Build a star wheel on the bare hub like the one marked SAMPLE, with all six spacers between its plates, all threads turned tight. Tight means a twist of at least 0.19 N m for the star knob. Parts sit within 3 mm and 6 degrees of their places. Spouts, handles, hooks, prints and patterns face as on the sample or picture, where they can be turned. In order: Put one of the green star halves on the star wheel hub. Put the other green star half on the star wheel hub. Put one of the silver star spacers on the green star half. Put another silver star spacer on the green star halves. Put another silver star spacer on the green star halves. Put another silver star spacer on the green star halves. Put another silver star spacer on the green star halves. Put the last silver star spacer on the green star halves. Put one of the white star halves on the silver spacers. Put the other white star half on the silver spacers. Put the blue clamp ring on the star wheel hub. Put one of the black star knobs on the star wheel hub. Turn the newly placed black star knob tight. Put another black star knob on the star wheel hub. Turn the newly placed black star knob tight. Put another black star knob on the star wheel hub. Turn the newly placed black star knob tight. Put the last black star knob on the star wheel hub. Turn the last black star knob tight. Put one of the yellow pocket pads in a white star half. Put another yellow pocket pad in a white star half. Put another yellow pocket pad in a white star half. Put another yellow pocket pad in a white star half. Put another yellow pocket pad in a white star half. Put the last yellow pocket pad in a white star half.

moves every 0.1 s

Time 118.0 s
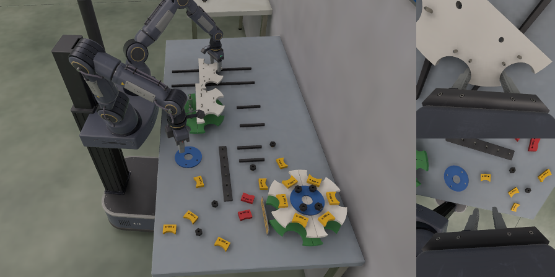C547 R470737458500600500537500407030e401647478 L508794668500600500447500585066e462676648

L505460474500514500500
L507459465500519501500
L506463461499522501500
L505466458499525500500
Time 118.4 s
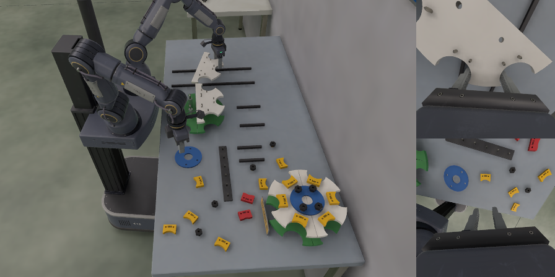C547 R470737458500600500537500407030e401647478 L511777652500600500476500597066e455666642

L504468457500526500500
L503472456500527501500
L501476454499528501500
L499483453499529500500
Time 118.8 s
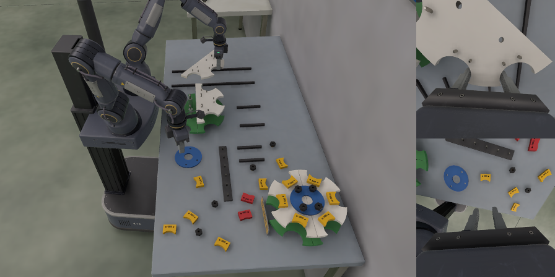C547 R470737458500600500537500407030e401647478 L512766632500600500518500598066e450659636

L496489453500530500500
L494493453500531501500
L492495454499531501500
L489497456499530500500
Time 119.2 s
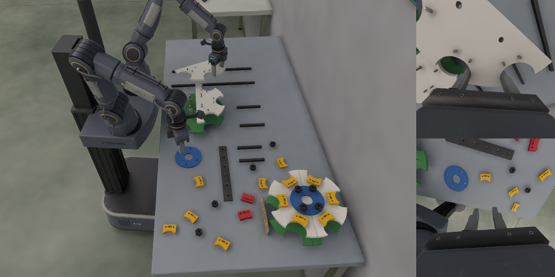C547 R470737458500600500537500407030e401647478 L509763612500600500561500579066e450657632

L487497456500531500500
L484497457500531501500e503501494
L482498458500531501500e503501495
L479498460500531500500
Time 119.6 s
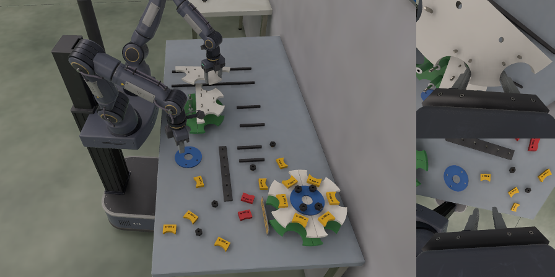C547 R470737458500600500537500407030e401647478 L502762593500600500591500542066e450657629

L477497460500531500500
L474497461500531501500
L472498463500530501500
L470498464500531500500
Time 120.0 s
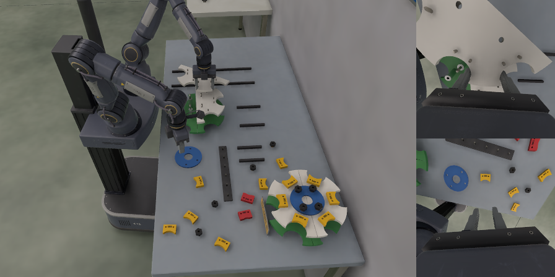C547 R470737458500600500537500407030e401647478 L491762576500600500600500494066e451656625

L468498465500530500500
L465498466500530501500
L462498467500531501500
L460499469500531500500
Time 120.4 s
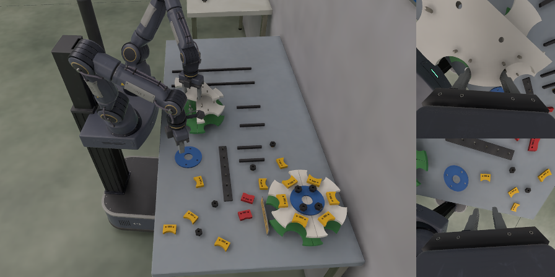C547 R470737458500600500537500407030e401647478 L475761561500600500586500449066e452656620

L459500470500530500500
L458501472500529500500
L461502476500525500500
L473506485500517500500
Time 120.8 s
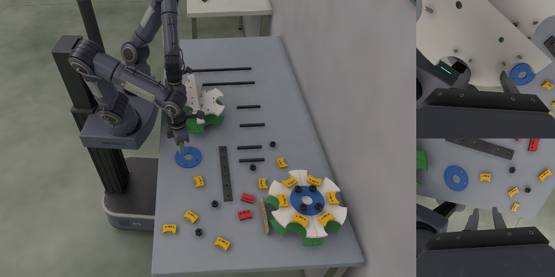C547 R470737458500600500537500407030e401647478 L458763549500600500558500419066e453656612

L487510494500508500500
L496507499
hold
L499499501
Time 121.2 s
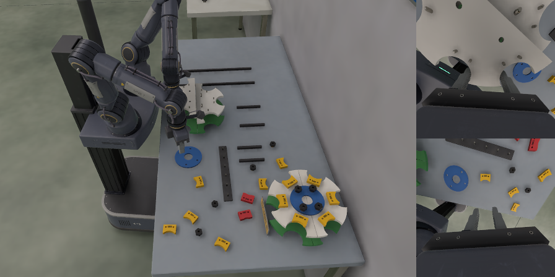C547 R470737458500600500537500407030e401647478 L456765548499600500555500416066e455657609

hold
hold
L500501502501500499500
L499504502
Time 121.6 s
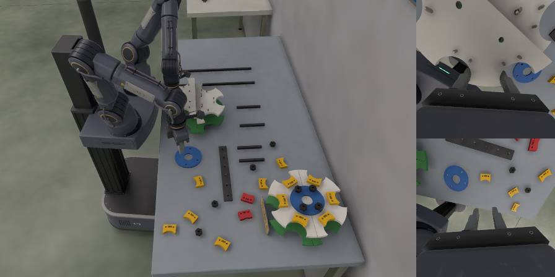C547 R470737458500600500537500407030e401647478 L456766548500600500555500416066e455657608

L499505501
L499504501
L499504501
L499505501
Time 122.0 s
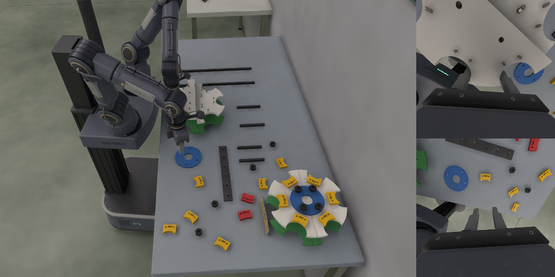C547 R470737458500600500537500407030e401647478 L456769548500600500555500416066e456658607

L499505501
L500504501
L500503501
L499502501
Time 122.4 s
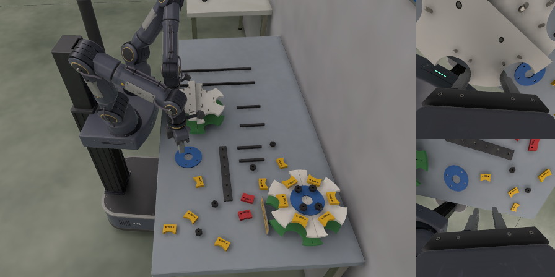C547 R470737458500600500537500407030e401647478 L456771548500600500555500416066e457658606

L498501502
L498500501
L499500499
L500500499
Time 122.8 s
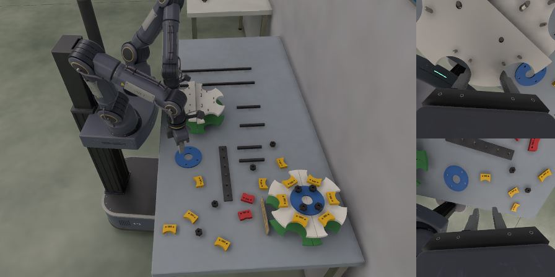C547 R470737458500600500537500407030e401647478 L456771548500600501555500416066e458659605

L501500501
L500501501
L498503501
L498504501
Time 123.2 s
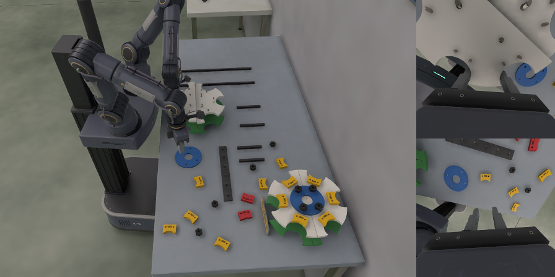C547 R470737458500600500537500407030e401647478 L456773548500600500555500416066e458659604

L499504501
L499504501
L499504501
L499504501
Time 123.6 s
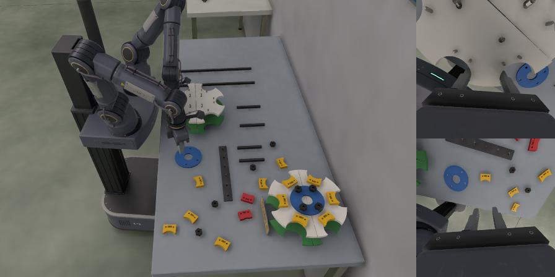C547 R470737458500600500537500407030e401647478 L456775548500600500555500416066e459660603

L499503501
hold
hold
L499501501500500500515
hold
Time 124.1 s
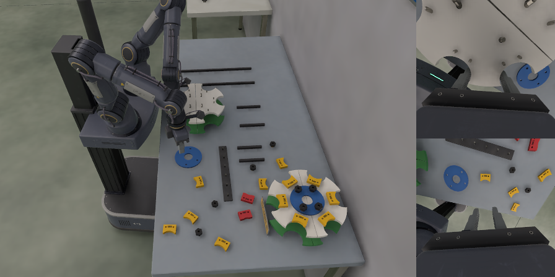C547 R470737458500600500537500407030e401647478 L456775548500600501555501416066e459660602

hold
hold
hold
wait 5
L499499502
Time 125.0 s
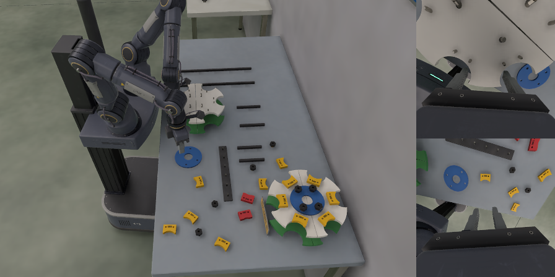C547 R470737458500600500537500407030e401647478 L456776548500600501555501416081e459660602

hold
hold
R499498501500500500530 L499498501
R499494503 L499490501
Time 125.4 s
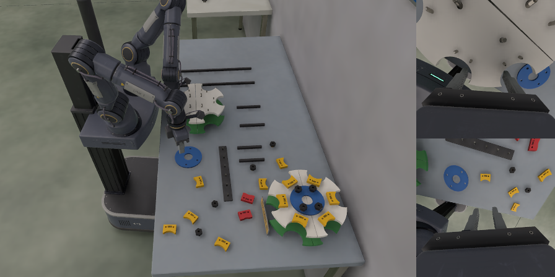C547 R470737458500600500537501407030e401647478 L456775549500600501555501416081e459660602

R500493508 L500479502
R503512518499499499500 L502465510500497500500
R505536528499498500500 L505454521500492500500
R506550533500498500500 L510456537500486500500
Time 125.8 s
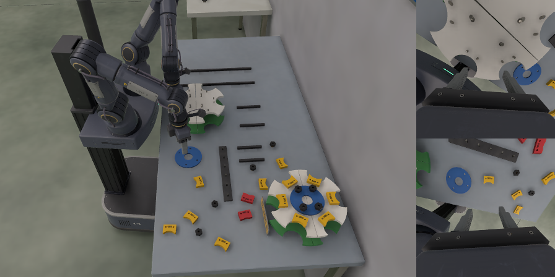C547 R471743465500600500538500407060e404647478 L457761553500600501559500420081e451654614

R506554533500498500500 L514465551500481500500
R506555532500498500500 L516471558500478500500
R505555531500497499500 L517474560500477500500
R505557530 L517477561500476500500
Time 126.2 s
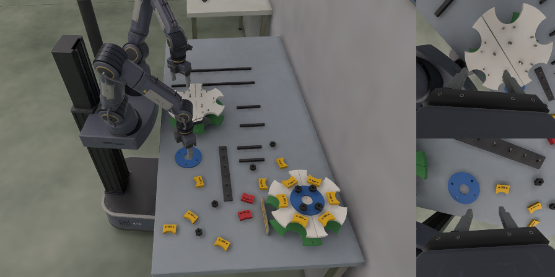C547 R475768479499600500541500409060e422651477 L465748576500600500581500442081e429648633

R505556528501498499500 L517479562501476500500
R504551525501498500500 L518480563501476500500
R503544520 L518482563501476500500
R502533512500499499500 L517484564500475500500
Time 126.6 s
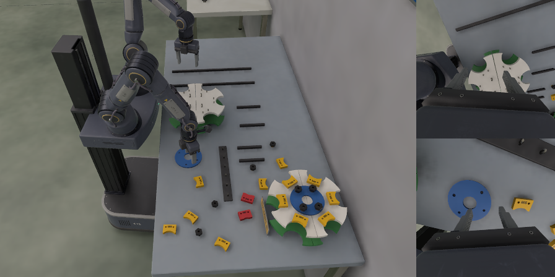C547 R477791489499600500543501410060e445661481 L473739603500600500597500475081e411647637

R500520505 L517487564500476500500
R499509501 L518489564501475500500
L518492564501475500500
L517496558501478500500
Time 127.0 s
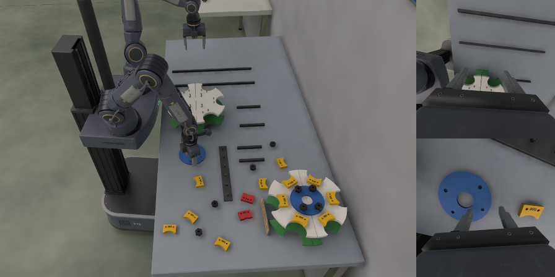C547 R477796491500600500544500410060e450664482 L481734630500600499599500512081e408647637

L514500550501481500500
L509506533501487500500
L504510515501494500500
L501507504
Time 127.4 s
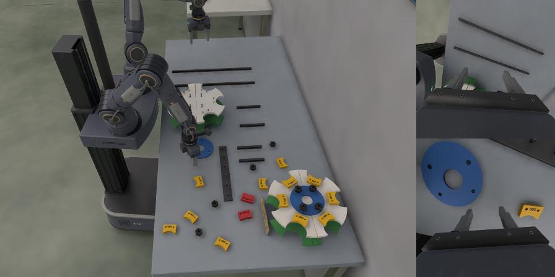C547 R477796491500600500544500410060e450664482 L486736645500600500595500531081e414647638

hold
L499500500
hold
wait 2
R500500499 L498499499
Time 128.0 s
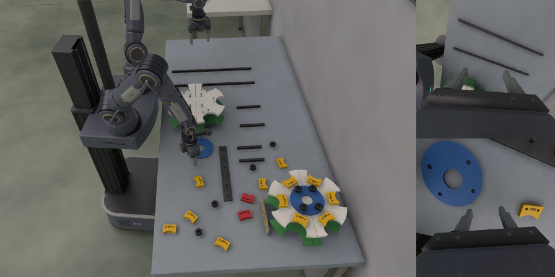C547 R477796491500600500544500410060e450664482 L486737645500600500595500531081e414648638

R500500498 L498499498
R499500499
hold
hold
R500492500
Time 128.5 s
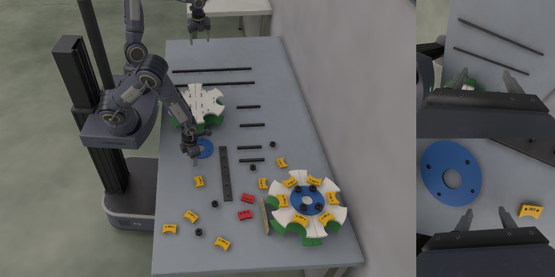C547 R477796490500600500544500410060e450664482 L486737645500600500595500531081e414647638

R503486503
R513488515
R525493526
R529500529 L500500500
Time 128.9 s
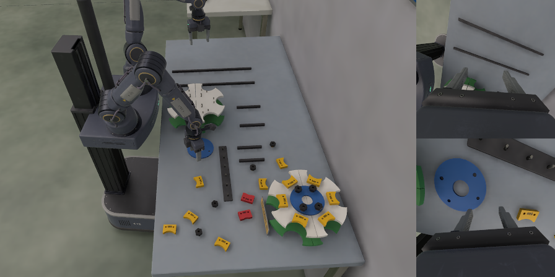C547 R483792496500600500544500410060e450663485 L486737645500600500595500531081e414647638

R526506526
R515510516
R505511506
R500507501
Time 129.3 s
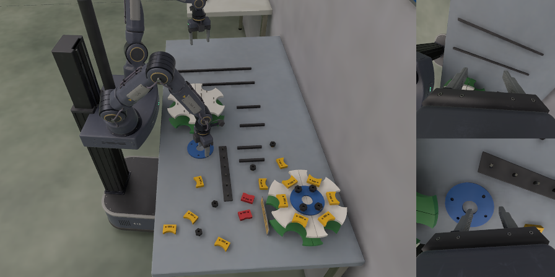C547 R491796504500600500544500410060e457668490 L486737645500600500595500531081e414647638

hold
hold
hold
R499502500
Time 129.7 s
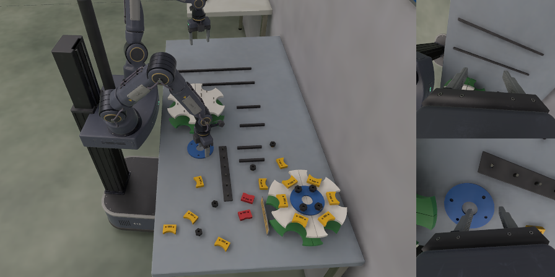C547 R491796504500600500544500410060e457668491 L486737645500600500595500531081e414647638

R499506500
R499509499
R499510499
R499509500
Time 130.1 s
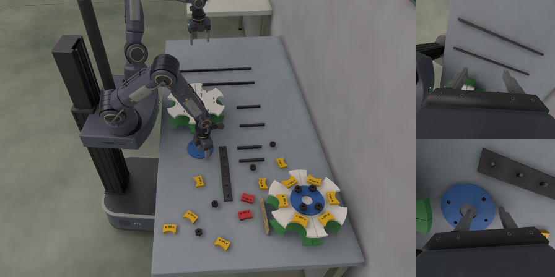C547 R491800504500600500544500410060e459670491 L486737645500600500595500531081e414647638

R499506500
R499503499
hold
hold
R500499500500500500474
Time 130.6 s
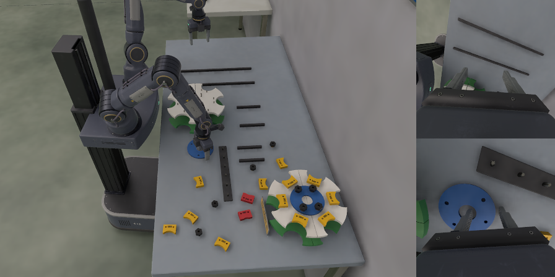C547 R491802504500600500544500410060e461672492 L486737645500600500595500531081e414647638

hold
hold
hold
hold
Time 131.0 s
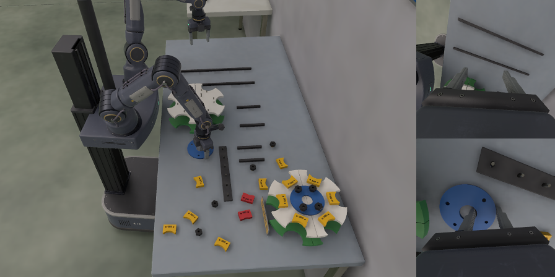C547 R491802504500600500544500410047e461672492 L486737645500600500595500531081e414647638

hold
hold
hold
R499489500
R499476500
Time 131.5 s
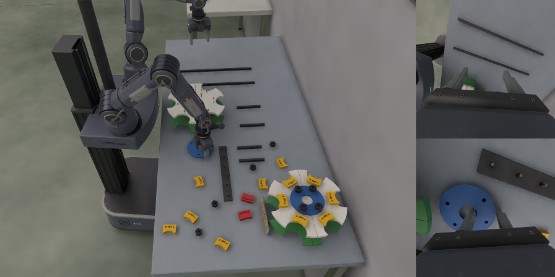C547 R491799504500600500544500410046e459671491 L486737645500600500595500531081e414648638

R499459500
R499444499
R499437500
R498434504
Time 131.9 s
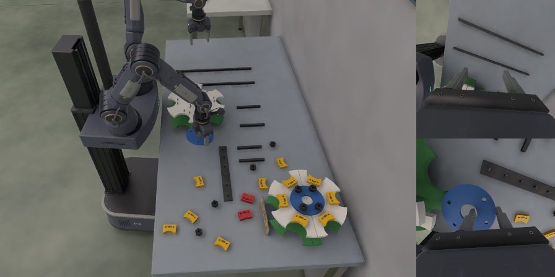C547 R491774504500600499544499410047e444658488 L486737645500600500595500531081e414647638

R495445517501504501500
R493459534500508501500
R490472555502512501500
R488487557501514500500
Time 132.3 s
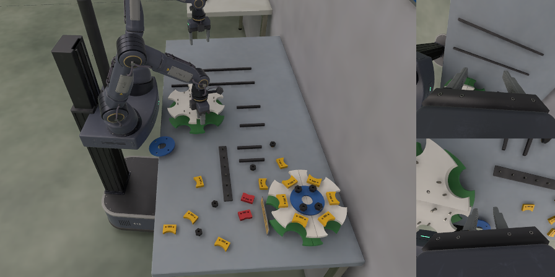C547 R488758521500600499531499405034e433651492 L486737645500600500595500531081e414647638

R491497536501508500500
hold
R499500499
R499499499500500500500
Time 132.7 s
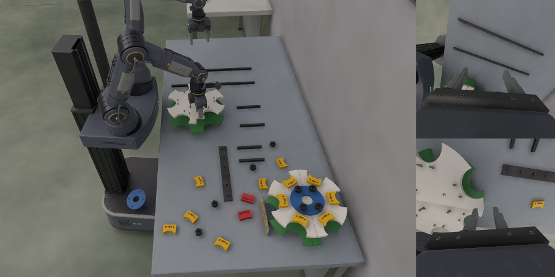C547 R487758527500600500527500404034e434650496 L486737645500600500595500531081e414648638

hold
hold
R499500499
R499500499500500500466
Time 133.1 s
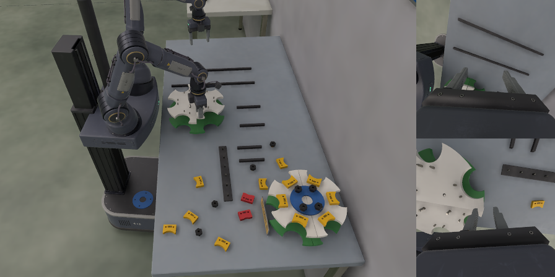C547 R487758527500600500527500404034e434650496 L486737645500600500595500531081e414648638

R498500507500502500500
R498500518500505500500
R498501531500509500500
R497504540501511500500
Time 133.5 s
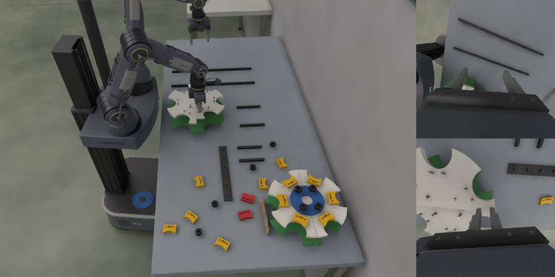C547 R486759537500600499517500401011e436651501 L486737645500600500595500531081e414647638

R496508538501510499500
R497511531500509499500
R498511519500506500500
R498509510501503500500
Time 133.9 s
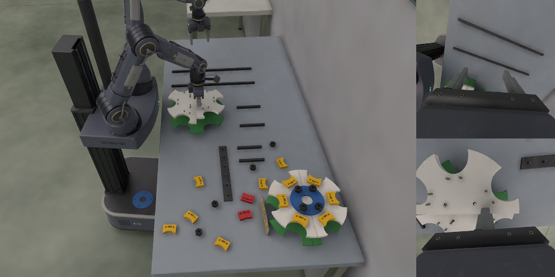C547 R486763549500600499506499400000e440653511 L486737645500600500595500531081e414647638

R499505503
hold
R499500500
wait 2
R499500499
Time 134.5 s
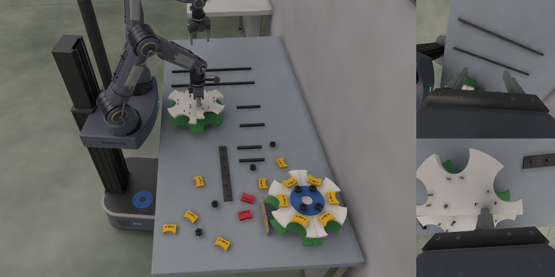C547 R485765550500600500505500400000e441653512 L486737645500600500595500531081e414647638

R499502499
R499504499
R499504500
R499504500
